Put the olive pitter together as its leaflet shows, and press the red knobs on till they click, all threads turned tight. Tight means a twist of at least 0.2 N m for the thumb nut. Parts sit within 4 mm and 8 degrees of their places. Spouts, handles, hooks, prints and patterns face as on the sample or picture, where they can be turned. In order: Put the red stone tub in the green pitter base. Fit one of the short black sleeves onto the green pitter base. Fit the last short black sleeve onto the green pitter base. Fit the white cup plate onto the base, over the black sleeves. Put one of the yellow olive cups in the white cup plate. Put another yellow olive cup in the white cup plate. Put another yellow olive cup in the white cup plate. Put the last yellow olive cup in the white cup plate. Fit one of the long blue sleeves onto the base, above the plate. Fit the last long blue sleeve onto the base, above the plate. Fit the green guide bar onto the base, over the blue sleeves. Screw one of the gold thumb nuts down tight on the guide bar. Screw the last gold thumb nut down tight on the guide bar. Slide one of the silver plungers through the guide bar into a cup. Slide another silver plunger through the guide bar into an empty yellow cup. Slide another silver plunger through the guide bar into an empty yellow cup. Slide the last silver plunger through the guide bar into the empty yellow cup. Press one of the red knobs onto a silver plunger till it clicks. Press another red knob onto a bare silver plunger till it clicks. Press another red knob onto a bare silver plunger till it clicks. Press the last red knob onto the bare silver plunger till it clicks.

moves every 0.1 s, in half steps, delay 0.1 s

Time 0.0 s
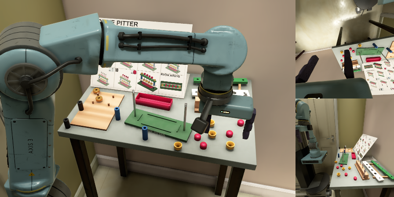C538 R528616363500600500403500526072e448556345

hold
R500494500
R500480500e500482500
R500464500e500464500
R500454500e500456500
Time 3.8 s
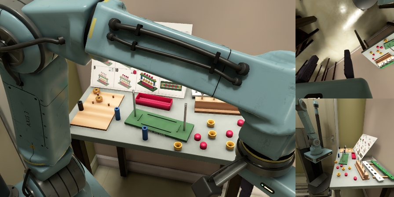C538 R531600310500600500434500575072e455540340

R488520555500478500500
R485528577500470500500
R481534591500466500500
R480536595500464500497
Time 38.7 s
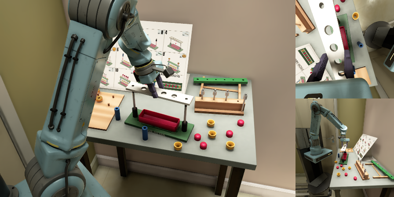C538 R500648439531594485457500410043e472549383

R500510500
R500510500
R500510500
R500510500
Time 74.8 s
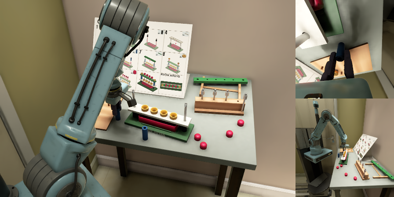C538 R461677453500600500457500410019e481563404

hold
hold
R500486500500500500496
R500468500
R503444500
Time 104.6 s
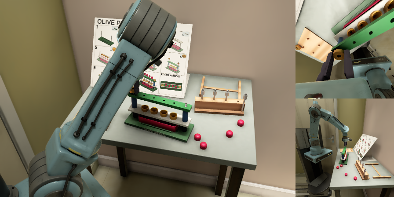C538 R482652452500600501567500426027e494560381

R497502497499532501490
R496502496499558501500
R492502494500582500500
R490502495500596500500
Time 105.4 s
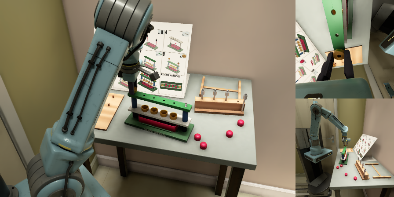C538 R479652451500600500464500407026e483554383

R490502507500608500500e471492513
R491502508500606500500
R493502510500606500500
R494502511500606500500
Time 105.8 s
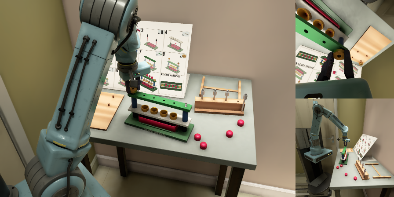C538 R477652453500600500407500463026e476552386

R498502513500608500500
R500502511500606500500
R502502511500606500500
R505502512500608500500
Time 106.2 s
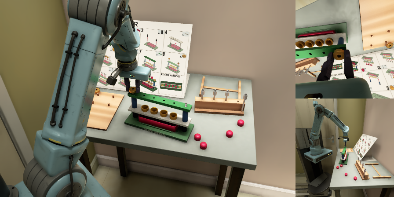C538 R477652456500600500410500543026e469551390

R507502510500608500500
R508502509500608500500
R510502505500606500500
R511502503500606500500e487500509
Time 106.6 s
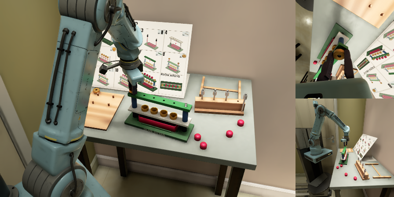C538 R479652457500600500470500595026e464551394

R511502500500608500500e487500509
R513502499500608500500e484500509
R510502496500606500500
R510502493500606500500
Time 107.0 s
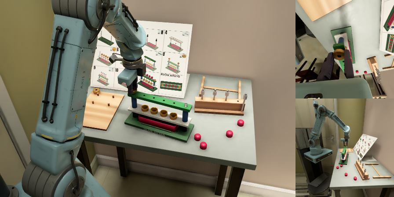C538 R481652457500600500549500587026e461550396

R509502492500606500500
R507502490500608500500
R503502489500606500500
R503502489500606500500
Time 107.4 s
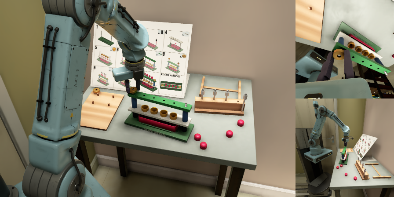C538 R483652455501600500597499524026e456550397

R500502489500594500500
R499502493500574500500
R499502496500544500500
R500502500500514500500
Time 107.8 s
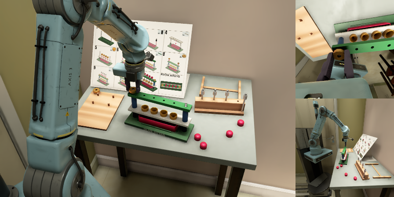C538 R483652453501600500592499461026e451549398

R500502500
hold
R500502500500500500510
R500502500500500500509
hold
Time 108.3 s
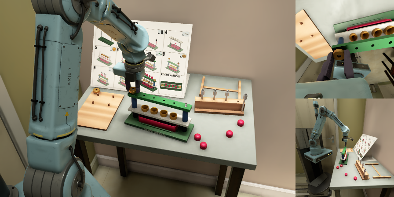C538 R483652453501600500591499458027e451549398

hold
R500502500500496500500
R504500502500472500500
R507498504500442500500
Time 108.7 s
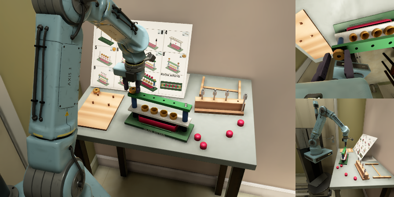C538 R483652453501600500591499459036e451549398

R505498509500416500500
R501500513500400500500e530504497
R497500517500390500500e531504498
R495500515500390500500e526504498
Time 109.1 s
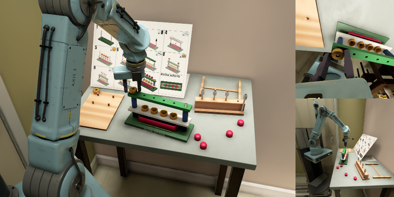C538 R484652455501600500598499517036e455550397

R491500514500388500500e523504498
R488500511500390500500e521504497
R486500508499390499500e520504495
R484500507499390499500
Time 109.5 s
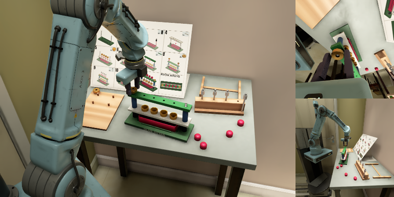C538 R482652458500600500543500590036e462551396

R483500502500390500500
R485500498500390500500
R485500495500390500500
R486500491499390501500
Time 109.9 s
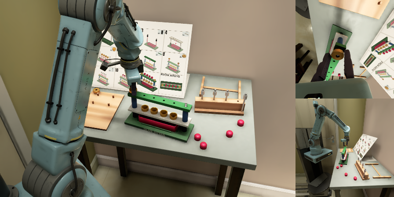C538 R478652458501600500471500596036e465551394

R488500487500390500500
R489500485500390500500
R492500486500388500500e526502481
R498500483500392500500e530502480
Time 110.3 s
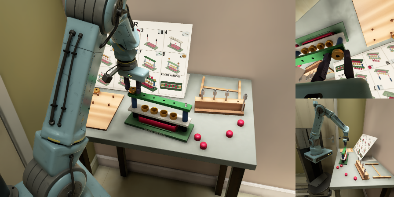C538 R476652456500600500409500541036e468551391

R503500483500392500500
R503500483500390500500
R506502486500392500500
R510500488500394500500
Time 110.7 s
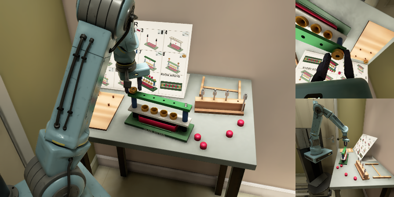C538 R476652452500600500408500460036e475551387

R513500491500396500500
R514500492500396500500
R514500495500396500500e543518485
R514500498500396500500
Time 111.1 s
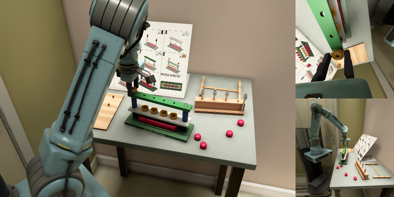C538 R479652450500600500475500403036e484554382

R514500503500404500500
R510500507500420500464
R507500507500444500500
R503500503500478500500
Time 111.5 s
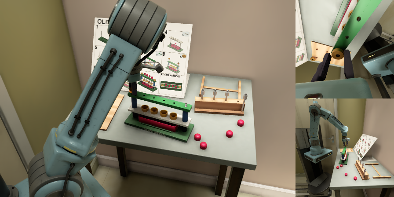C538 R481652451500600500537500407034e490558381

R501500499499496501500
hold
hold
hold
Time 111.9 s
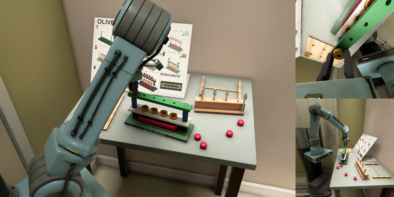C538 R481652451500600500546500411027e492559381

R497502497500520500500
R494502497500550500500
R492504497500578500500
R487504498500596500500
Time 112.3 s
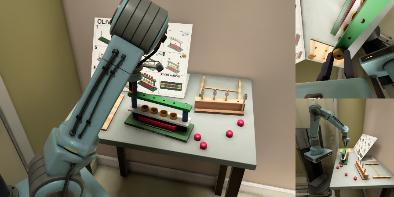C538 R481652451500600500530500405027e490557382

R487504501500604500500e466484510
R489504502500606500500e467488512
R488504505500608500500e464488514
R490504507500608500500e464488517
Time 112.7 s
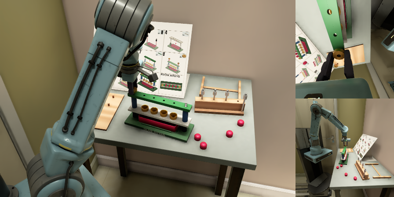C538 R478652451500600501457500410027e482554384

R493504510500608500500e468490519
R494504511500612500500
R495504513500610500500
R498504513500612500500
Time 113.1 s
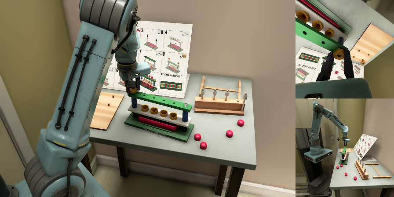C538 R476652453500600501405500470027e475551387

R501504513500614500500
R505504512500612500500
R507502510500612500500
R508502509500614500500
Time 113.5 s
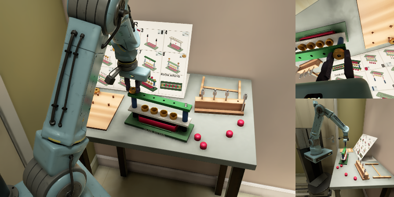C538 R477652456500600500414500550027e468551391

R511502506500612500500
R513502505500612500500
R513504502500612500500e487502509
R513502499500610500500
